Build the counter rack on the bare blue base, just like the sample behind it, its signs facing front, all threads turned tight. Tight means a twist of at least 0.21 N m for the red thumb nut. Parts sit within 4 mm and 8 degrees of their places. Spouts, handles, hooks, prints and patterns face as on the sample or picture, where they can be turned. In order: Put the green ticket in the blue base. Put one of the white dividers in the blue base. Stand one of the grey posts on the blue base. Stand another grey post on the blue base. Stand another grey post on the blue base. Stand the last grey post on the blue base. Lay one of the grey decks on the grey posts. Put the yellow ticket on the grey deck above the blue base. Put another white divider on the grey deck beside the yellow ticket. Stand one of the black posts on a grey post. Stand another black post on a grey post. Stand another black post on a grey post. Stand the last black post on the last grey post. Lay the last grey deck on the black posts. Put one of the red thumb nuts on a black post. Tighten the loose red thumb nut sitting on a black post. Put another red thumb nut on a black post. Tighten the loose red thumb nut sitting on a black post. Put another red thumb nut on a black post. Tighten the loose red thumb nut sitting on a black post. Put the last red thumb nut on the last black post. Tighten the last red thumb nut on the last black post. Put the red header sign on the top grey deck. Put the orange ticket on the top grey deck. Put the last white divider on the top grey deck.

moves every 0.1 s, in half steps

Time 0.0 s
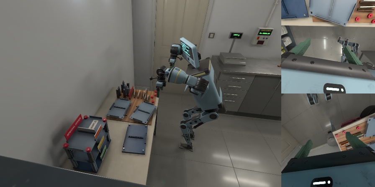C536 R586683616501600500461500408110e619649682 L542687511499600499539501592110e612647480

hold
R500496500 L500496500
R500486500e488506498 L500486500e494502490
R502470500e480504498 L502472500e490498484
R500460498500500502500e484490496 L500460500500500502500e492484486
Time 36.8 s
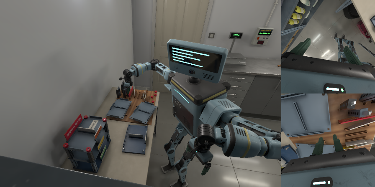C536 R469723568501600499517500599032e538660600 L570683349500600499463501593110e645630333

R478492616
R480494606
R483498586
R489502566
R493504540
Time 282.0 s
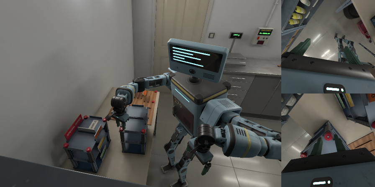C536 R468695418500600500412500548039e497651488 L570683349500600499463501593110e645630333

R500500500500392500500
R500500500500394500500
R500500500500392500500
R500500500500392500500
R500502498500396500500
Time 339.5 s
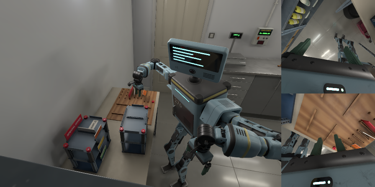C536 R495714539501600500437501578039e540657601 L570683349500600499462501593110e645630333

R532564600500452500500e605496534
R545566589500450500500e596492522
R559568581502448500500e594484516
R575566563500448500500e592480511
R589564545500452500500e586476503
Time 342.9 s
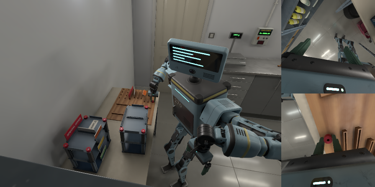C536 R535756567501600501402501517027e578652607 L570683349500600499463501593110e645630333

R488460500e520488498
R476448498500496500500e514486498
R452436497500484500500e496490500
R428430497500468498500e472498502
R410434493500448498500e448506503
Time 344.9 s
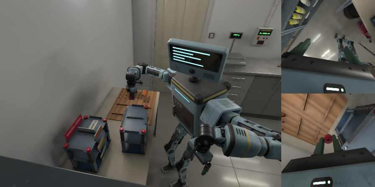C536 R481695498501600501559500419027e505657573 L570683349500600499462501593110e645630333

R462472393498430500500
R466480401500440502500e452486405
R473492422500462502500
R481504446498482502500
R490514470
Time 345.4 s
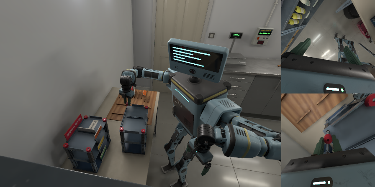C536 R474692477501600500585499448027e493655550 L570683349500600499463501593110e645630333

R494514488
R498510496500500500500
hold
hold
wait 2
R502500504
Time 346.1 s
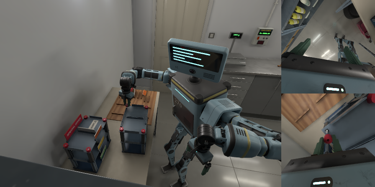C536 R473694476501600500585500448027e493656549 L570683349500600499462501593110e645630333

R504500506
R504502508
R504502510
R506502510
R506502508
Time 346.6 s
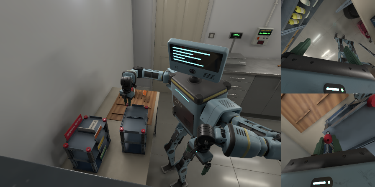C536 R475694478500600500585500448027e493656551 L570683349500600499463501593110e645630333

R504504508
R502506506
R502508502
R502510500
R500512500
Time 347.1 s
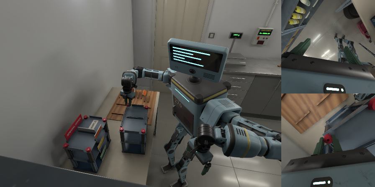C536 R475696479501600500585499448027e494657553 L570683349500600499462501593110e645630333

R500512500
R500512500
R500510500
R500506500
hold
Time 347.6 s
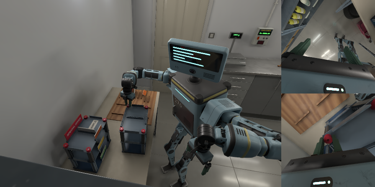C536 R475698479500600500585499448027e494658553 L570683349500600499463501593110e645630333

hold
R500506500500524500500
R500506500500552500500
R500508500500578498500
R500508498500600498500e500496500
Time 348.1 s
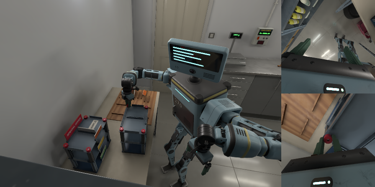C536 R475698479501600500562499422027e494658553 L570683349500600499463501593110e645630333

R500508498500612500500
R502508498500614500500
R502508498500612498500
R500508498500612498500
R500508498498614498500
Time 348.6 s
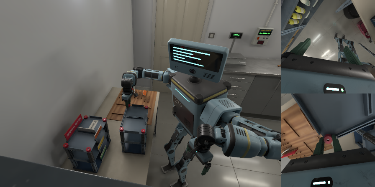C536 R475698479500600500463501407027e494658552 L570683349500600499463501593110e645630333

R502508498498614500500e500498502
R500508498498614500500e500496502
R500508498498614498500e500498502
R500508498498612498500
R500506498498612500500
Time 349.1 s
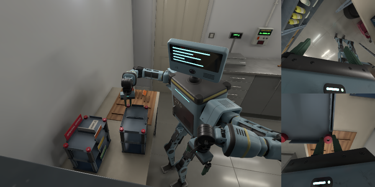C536 R475698479500600500400500497027e494657553 L570683349500600499462501593110e645630333

R500506498498614500500
R500508498498614498500
R500508500498614498500
R500506500500614498500
R500506500500612498500e502496502
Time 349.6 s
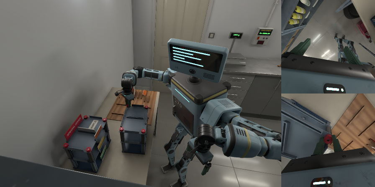C536 R475699479500600500449500586027e494657553 L570683349500600499462501593110e645630333

R500506498498612500500
R500508500498614500500
R500508500498614498500
R500506500498614498500
R500506500498614498500e500496502
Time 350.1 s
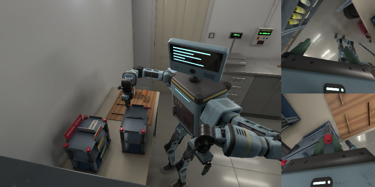C536 R475699479501600500550499586027e494656553 L570683349500600499462501593110e645630333

R500506500498612500500
R500506500498608500500
R500506500498588500500
R500506500500562500500
R500506500500536500500
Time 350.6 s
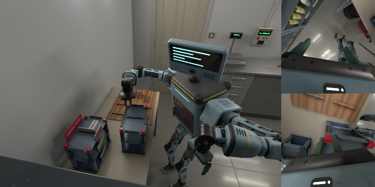C536 R475699479501600501597499525027e494656553 L570683349500600499462501593110e645630333

R500506500498520500510
R500506500498508500504
R500504500500502500500
R500484500
R500470500500496500500
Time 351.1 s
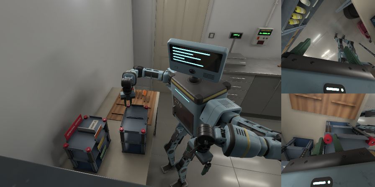C536 R475697479501600500598499520031e494656553 L570683349500600499462501593110e645630333

R500476498500476500500
R500490500500452500500
R500498500500422500500e500496500
R500500500500400500508
R500500500500390500500
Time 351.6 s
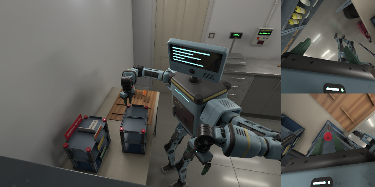C536 R475695479501600500573499569033e494654553 L570683349500600499462501593110e645630333

R500502500500388500500
R498502500500388500500
R498500500500386502500
R500500500500386502500e500496500
R502500500500388500500
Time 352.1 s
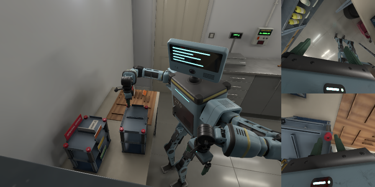C536 R475695479501600500465500594039e494655553 L570683349500600499462501593110e645630333

R500500500500388500500
R500500500500388500500
R500502500500388500500
R500502500500386500500
R500500500500386502500e500498498
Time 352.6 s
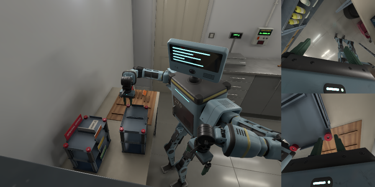C536 R475695479501600500401501514039e494657552 L570683349500600499462501593110e645630333

R500500498500388502500
R500500500500388500500
R500502500502388500500
R500500500500388500500
R500500500500386500500
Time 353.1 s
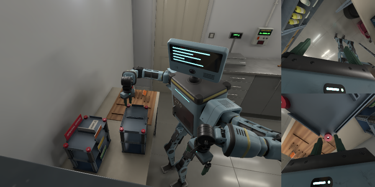C536 R475695479501600500440500420039e494657552 L570683349500600499462501593110e645630333

R500500500500386500500e500498500
R500500500500388500500
R500500500500388500500
R500500500500388500500
R500500500500388502500
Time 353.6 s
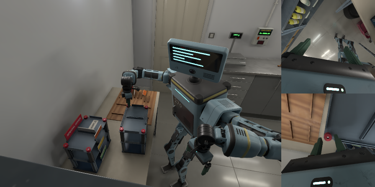C536 R475695479501600500541499409039e494658552 L570683349500600499462501593110e645630333

R500502500500390502500
R500504500502410500500e500498500
R500506500502436500500
R500514500500466500500
R500522500
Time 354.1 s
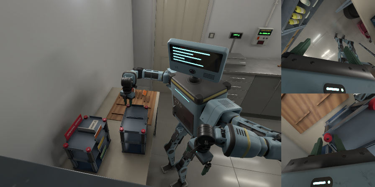C536 R475697479501600500586499449039e494659552 L570683349500600499463501593110e645630333

R500516500
R500506500500500500461
hold
hold
hold
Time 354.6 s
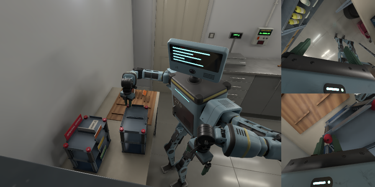C536 R475698479501600500586499449027e494659552 L570683349500600499462501593110e645630333

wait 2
R500504500
R500508500500504500500
R500508500500524500500
R500508500500548500500
R500508500500578500500
R500508500500602500500
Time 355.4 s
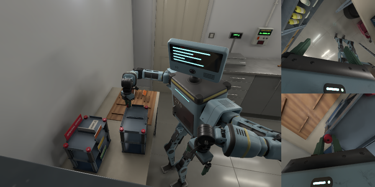C536 R475699479501600500563500423027e494660552 L570683349500600499463501593110e645630333

R500508500500612500500
R500508500500614500500e500498502
R500508500500614500500e500496502
R500508500500614500500e500500502
R500508500498614500500e502502502
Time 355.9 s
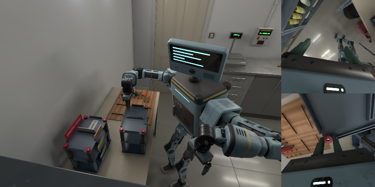C536 R475699479500600500464500407027e494659552 L570683349500600499462501593110e645630333

R500508500498614500500e502502502
R500508498500614498500e500502500
R500508498500614498500e500502500
R500508500498614500500
R500508500498614500500
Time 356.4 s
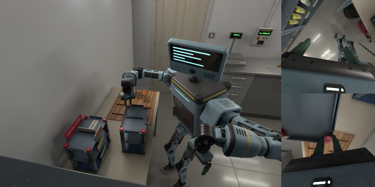C536 R475699479501600500401501487027e494659552 L570683349500600499463501593110e645630333

R500508498500614500500
R500508498500614500500
R500508500498612500500
R500508500498614500500e500498504
R500508500500614500500e500496502
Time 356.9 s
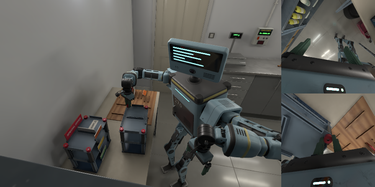C536 R475699479500600500440500580027e494659553 L570683349500600499462501593110e645630333

R500508498500614498500
R500508498498614498500
R500508500498614500500
R500508500498614500500
R500508498498614500500
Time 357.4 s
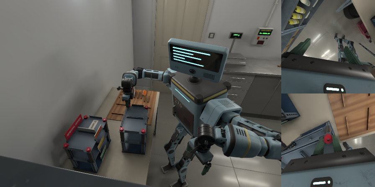C536 R475699479500600500531500595027e494659553 L570683349500600499463501593110e645630333

R500508498498614500500e500496502
R500508498498610500500
R500508500498588500500
R500508500498562500500
R500508498498536500500
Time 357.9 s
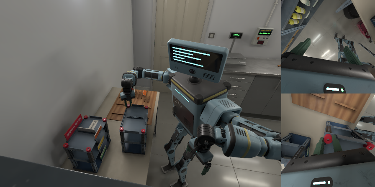C536 R475699479501600500596499528027e494658553 L570683349500600499462501593110e645630333

R500508498500520500510
R500508498500510500504
R500504500
R500484500
R500468500498496500500
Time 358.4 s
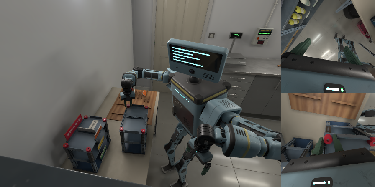C536 R475698479501600500598499519031e494658553 L570683349500600499462501593110e645630333

R500474500500476500500
R500490500500450500500
R500498500500420500500
R498500500500398500508
R500500500500388500500e500498500
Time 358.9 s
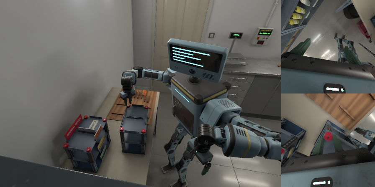C536 R475695479501600500572500569037e494657552 L570683349500600499462501593110e645630333

R500500500500384500500
R500500500500384502500
R500502500500386502500
R500500500502386500500
R500500500502384500500
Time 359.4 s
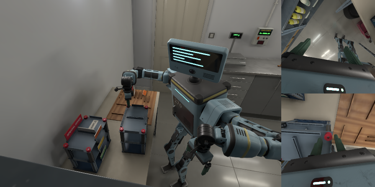C536 R475695479501600500472500596039e493658552 L570683349500600499462501593110e645630333

R500502500500384500500e502498502
R500502500500386500500
R498500500500386500500
R500502500500386500500
R500500500500386500500
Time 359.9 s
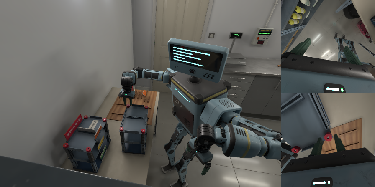C536 R475695479501600500405501530039e494658552 L570683349500600499463501593110e645630333

R500500502500384500500
R500500500500384500500
R500500500500386500500
R500500500500386500500e500496502
R500500500500384500500
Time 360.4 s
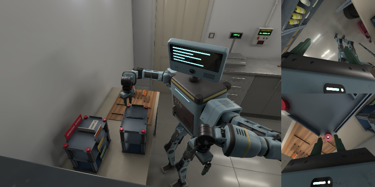C536 R475695479501600500429501430039e493659552 L570683349500600499462501593110e645630333

R500500500500384500500
R500500500500386500500
R500502500500386500500
R500502500500386500500
R500500500500384502500
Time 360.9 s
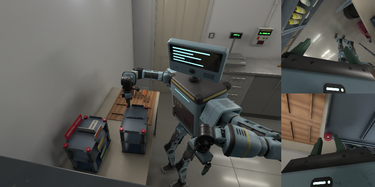C536 R475695479501600500539499408039e493660551 L570683349500600499463501593110e645630333

R500500500500388502500e500492502
R500502500500410500500e502478506
R500506500500436500500
R500514500500466500500
R500524500500488500500
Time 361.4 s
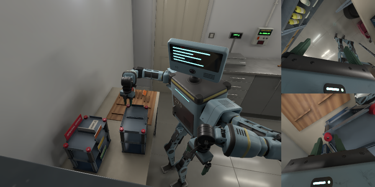C536 R475696479501600500590499457039e494658552 L570683349500600499463501593110e645630333

R500518500
R500508500500500500461
hold
hold
hold
